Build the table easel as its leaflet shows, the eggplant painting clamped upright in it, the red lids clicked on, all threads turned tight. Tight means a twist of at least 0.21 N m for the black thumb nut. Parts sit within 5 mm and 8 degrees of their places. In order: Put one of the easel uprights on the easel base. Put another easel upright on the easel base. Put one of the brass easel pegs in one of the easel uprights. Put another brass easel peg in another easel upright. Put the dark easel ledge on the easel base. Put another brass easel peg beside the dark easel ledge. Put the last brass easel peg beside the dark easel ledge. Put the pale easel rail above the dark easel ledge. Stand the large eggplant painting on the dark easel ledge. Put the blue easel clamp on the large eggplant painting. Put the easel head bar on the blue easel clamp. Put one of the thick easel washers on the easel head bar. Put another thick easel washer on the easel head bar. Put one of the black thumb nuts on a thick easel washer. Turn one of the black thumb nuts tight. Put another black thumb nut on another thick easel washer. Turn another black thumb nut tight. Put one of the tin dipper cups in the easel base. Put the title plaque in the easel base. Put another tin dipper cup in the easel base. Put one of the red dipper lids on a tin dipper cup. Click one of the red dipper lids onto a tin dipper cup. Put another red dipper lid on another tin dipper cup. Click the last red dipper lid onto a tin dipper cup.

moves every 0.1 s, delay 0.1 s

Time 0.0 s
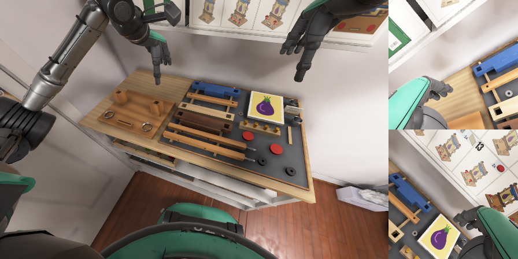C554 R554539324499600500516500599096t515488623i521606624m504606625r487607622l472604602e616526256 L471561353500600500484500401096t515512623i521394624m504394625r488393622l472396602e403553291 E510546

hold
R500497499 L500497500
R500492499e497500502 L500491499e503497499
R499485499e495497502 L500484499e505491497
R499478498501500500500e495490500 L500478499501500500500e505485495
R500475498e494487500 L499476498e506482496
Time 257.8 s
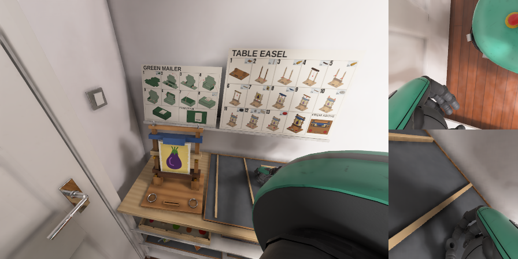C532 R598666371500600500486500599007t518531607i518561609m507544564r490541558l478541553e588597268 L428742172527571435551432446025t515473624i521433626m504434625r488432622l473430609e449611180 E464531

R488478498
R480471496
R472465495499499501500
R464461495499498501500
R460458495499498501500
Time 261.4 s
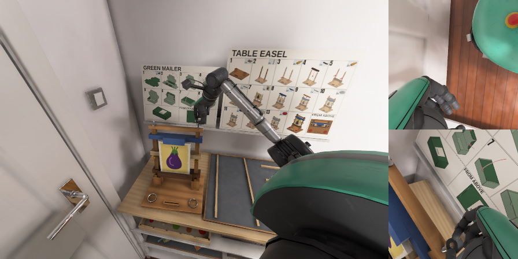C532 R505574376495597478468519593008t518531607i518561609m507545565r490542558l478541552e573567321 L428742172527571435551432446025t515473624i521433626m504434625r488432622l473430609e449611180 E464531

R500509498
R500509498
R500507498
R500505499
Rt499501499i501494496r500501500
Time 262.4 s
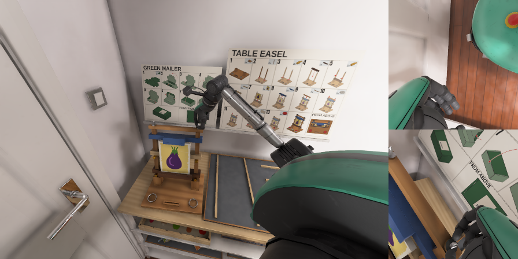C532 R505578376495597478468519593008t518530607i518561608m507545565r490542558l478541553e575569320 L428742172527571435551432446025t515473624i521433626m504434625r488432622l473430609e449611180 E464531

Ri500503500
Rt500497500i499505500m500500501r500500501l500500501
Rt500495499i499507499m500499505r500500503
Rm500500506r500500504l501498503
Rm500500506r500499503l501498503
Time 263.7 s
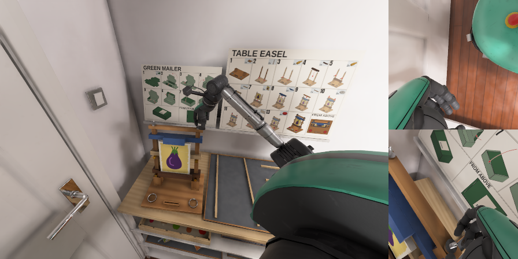C532 R505578376495597478468519593017t517525606i517569607m507543574r490541565l479539559e575569320 L428742172527571435551432446025t515473624i521433626m504434625r488432622l473430609e449611180 E464531

R500495501
R500491501
R500486500
R500484498
R499485495e500492504
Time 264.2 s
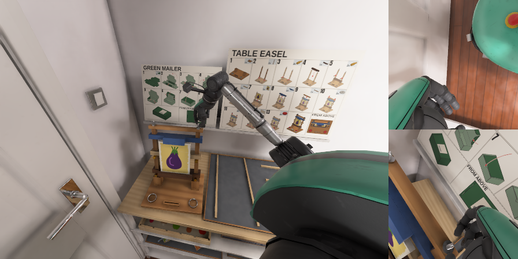C532 R505573376495597478468519593017t517525606i517569607m507543574r490540566l479539559e573567321 L428742172527571435551432446025t515473624i521433626m504434625r488432622l473430609e449611180 E464531

R499489493e505490502
R500494492e507491500
R499498494e506494499
hold
hold
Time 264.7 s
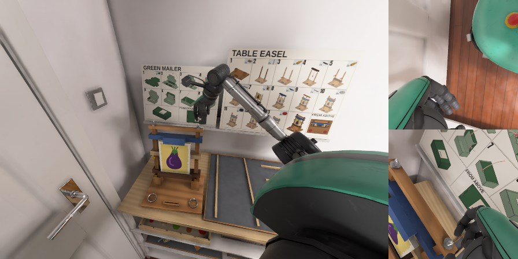C532 R505570373495597478468519593017t517525606i517569607m507543574r490540566l479539559e576563322 L428742172527571435551432446025t515473624i521433626m504434625r488432622l473430609e449611180 E464531

R500499500
hold
Rt500499501i499501502m499500501
Rt501494509i499508511m499501512
Rt501482516i501522517m498513534
Rt500471515i503530513m499544547
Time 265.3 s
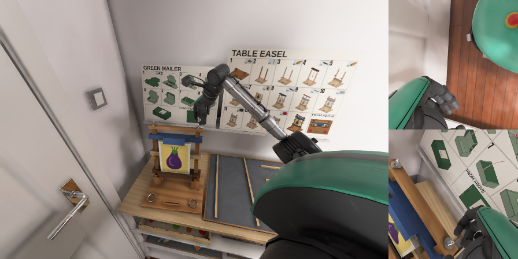C532 R505569373495597478468519593030t518518616i516580620m506544589r490540566l479539559e576563322 L428742172527571435551432446025t515473624i521433626m504434625r488432622l473430609e449611180 E464531

Rt500472507i505523505m501558536
Rt498481501i506510501m502546516
Rt498492499i504505499m502525502
Rt498497499
hold
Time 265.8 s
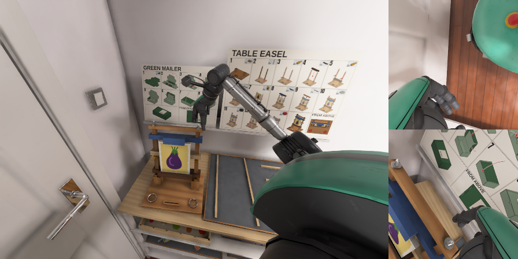C532 R505569373495597478468519593096t516489623i523602625m507605626r490540566l479539559e576563322 L428742172527571435551432446025t515473624i521433626m504434625r488432622l473430609e449611180 E464531

R500500500
Rt500507502i501500500m500498500
R502498503500498501500t500513502i501495500m500492500
R505495506501495503500t500516501i501491499m500488499
R513495509501490506500i500494499m500489500
R521498511501485509500t500509500i500497498m500489500
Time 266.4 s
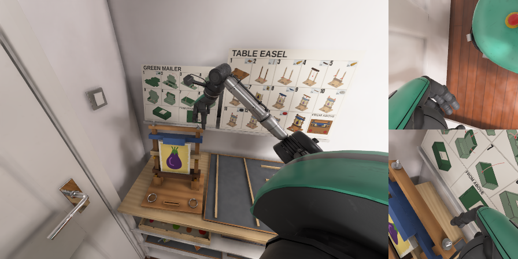C532 R506568374493597479462517591077t515503625i524592627m507596625r490540566l479539559e579563320 L428742172527571435551432446025t515473624i521433626m504434625r488432622l473430609e450611180 E464531

R531504510502481510500t500511500i500494499m500488500
R539512506502478509500t500513500i500490500m500488500e524511478
R545522499502478507500i500489500m500488500e518521475
R546531492503480504500t500502500i500488500m500495500e513528472
R546536486503483502500t500502500i500495500m500495500
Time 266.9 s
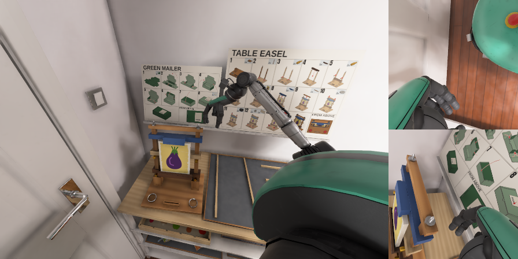C532 R525575377485596478430505571047t515518625i524581626m507578625r490540566l479539559e589571308 L428742172527571435551432446025t515473624i521433626m504434625r488432622l473430609e449611180 E464531

R545539482503484500500t500498500m500499500
R544540479503485498500t500504499i500499499m500496499r500500499
R543541477503487498500t500501500i500498500m500498500r499500500
R542541476502488498500t500502500i500498500
R541540475502488497500t500506500i500496500m500497500r500501498l500501498
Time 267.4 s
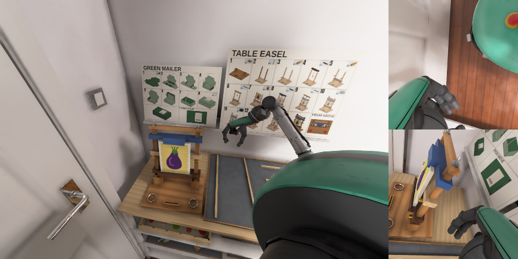C532 R550596367490598482414500551041t515519624i524575625m506575625r490540566l479539559e593585290 L428742172527571435551432446025t515473624i521433626m504434625r488432622l473430609e449611180 E464531

R541540473503488497500t499500500i500499500m499500500r500500501l501500500
R540540472503488497500t500499500m500501500r500500501
R540539471503489497500t500497500l500500501
R540538471503489498500
R540538470503489498500
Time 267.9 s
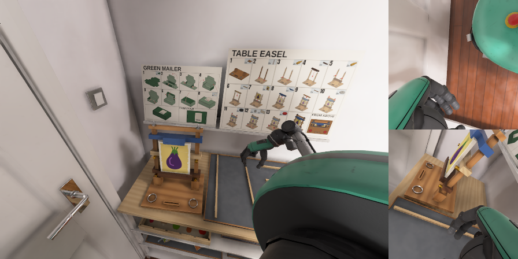C532 R573618352497599487405501532040t515520624i524574625m506575625r490540566l479539559e595590273 L428742172527571435551432446025t515473624i521433626m504434625r488432622l473430609e449611180 E464531

R540536468503489498500
R540535466503490499500
R540534465503490499500
R540532464503490499500
R540529463503489500500
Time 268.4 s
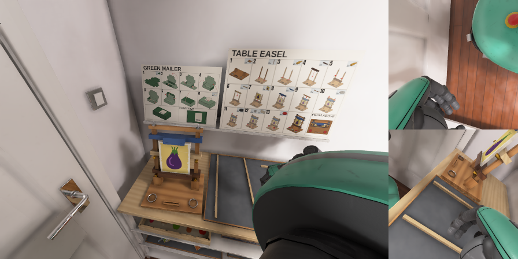C532 R595637335501600494401502514040t515519624i524574625m506575625r490540566l478539559e596590258 L428742172527571435551432446025t515473624i521433626m504434625r488432622l473430609e449611180 E464531

R538527463503490500500
R534525464503491501500
R527521471503493501500
R519517479502494500500
R511512488
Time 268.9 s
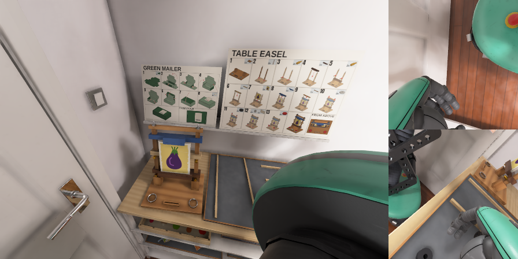C532 R613651317500600500400500498040t515519624i524574625m506575625r490540566l478539559e598588251 L428742172527571435551432446025t515473624i521433626m504434625r488432622l473430609e449611181 E464531

R505508494
R501504498
R500501500500499500500
hold
hold
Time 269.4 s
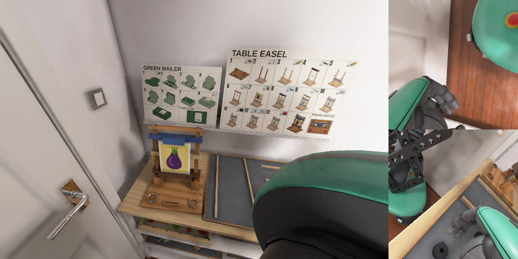C532 R615654314500600501400500496040t515519624i524574625m506575625r490540566l478539559e598587251 L428742172527571435551432446025t515473624i521433626m504434625r488432622l473430609e449611180 E464531

R500505501
R500511501499500500500
R500516502
R500518502
R500514501
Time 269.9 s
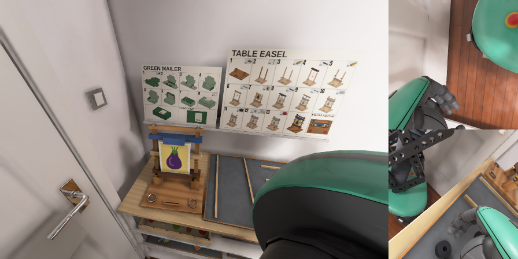C532 R615660315500600499400500495040t515519624i524574625m506575625r490540566l478539559e597589254 L428742172527571435551432446025t515473624i521433626m504434625r488432622l473430609e449611181 E464531

R499507501
R500503500
hold
hold
Rt500503500i500497500m500497500
Rt500505500i500495500m500495500
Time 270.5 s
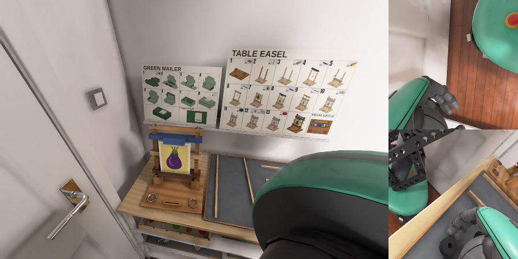C532 R615663315500600500400500495040t515519624i524574625m506575625r490540566l478539559e597589255 L428742172527571435551432446025t515473624i521433626m504434625r488432622l473430609e449611181 E464531

Rt500505500i500495500m500495500
Rt500505500i500495500m500495500
Rt500504500i500495500m500495500
Rt500504500i500495500m500495500
Rt500504500i500495500m500495500
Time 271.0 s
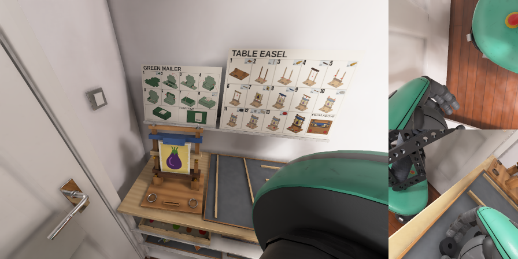C532 R615663315500600500400500496026t515526624i524566626m506567625r490540566l478539559e597589255 L428742172527571435551432446025t515473624i521433626m504434625r488432622l473430609e449611181 E464531

Rt500499500i500500499m500495500
R500500500t500502500i500498500m500499500
Rt501510498i499495499m500498499r500500499l501500499
Rt501518495i499491498m500495497r500500497l501500497
Rt501516495
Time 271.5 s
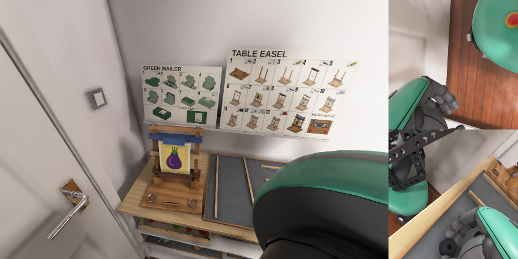C532 R615663315500600500400500496023t515527625i524565626m506564625r490540565l479539559e597589255 L428742172527571435551432446025t515473624i521433626m504434625r488432622l473430609e449611181 E464531

Rt501515496i499490498m499493498r500500497l501500497
Ri498490497r500500497l501501498
Rl501501498
Rt502516496m500493497r500500497l500500498
Rt502517495l500500498
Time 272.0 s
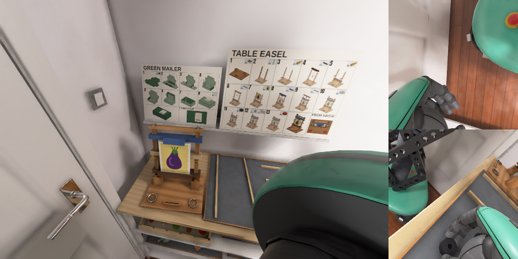C532 R615663315500600500400500496021t515528624i524564626m506563625r490540561l479540555e597589255 L428742172527571435551432446025t515473624i521433626m504434625r488432622l473430609e449611181 E464531

Rt502518495r500501497l500500498
R500497500l500501498
R499493501
R494487503i499490497r500501498l500501499
R489480505
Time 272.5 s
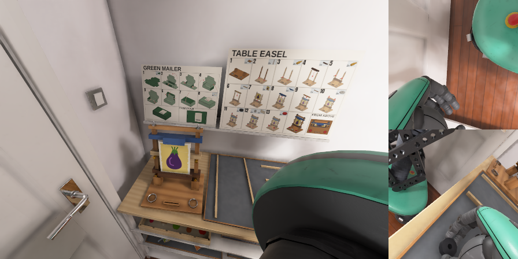C532 R614660315500600500400500496021t515528624i524564626m506563625r490541557l478541552e597589254 L428742172527571435551432446025t515473624i521433626m504434625r488432622l473430609e449611180 E464531

R480473510500500501500
R472467514r499502499l500501499
R464464517499499501500t502519494e506493496
R458463519498499502500t502521494i498489497m500492497e508492500
R454463520e504497506
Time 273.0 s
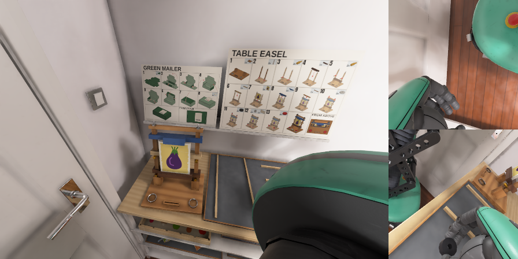C532 R598642323499600498400499494021t515528624i524564626m506563625r490543556l478542551e599587251 L428742172527571435551432446025t515473624i521433626m504434625r488432622l473430609e450611180 E464531

R453463519499499502500i498488496e507492509
R452462519498498503500e509490513
R452463518
R452464517498499502500
R451464517498498502500
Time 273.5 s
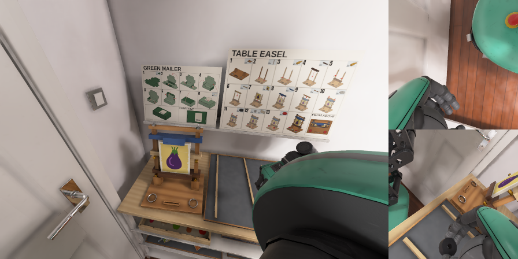C532 R572622333496600495400496492021t515528624i525564626m507563625r489543556l478542551e601584259 L428742172527571435551432446025t515473624i521433626m504434625r488432622l473430609e449611181 E464531

R451464516498498502500
R451465516498499502500t503521493
R450466516497499502500
R449466516497499502500e499487541
R449467516498499502500e499482543
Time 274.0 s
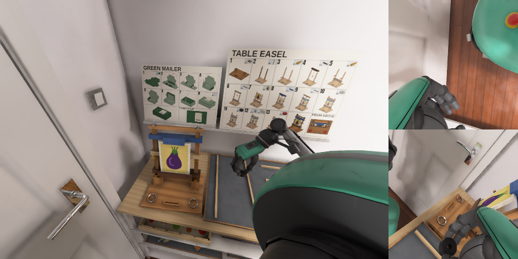C532 R544603341494599489401493489020t515528624i525564626m507563625r489543556l478542551e601581279 L428742172527571435551432446025t515473624i521433626m504434625r488432622l473430609e449611181 E464531

R449467516498499502500
R448468517497499502500
R449470518498499502500e488471546
R457476516499499502500e488471538
R466480513499499501500e490471530
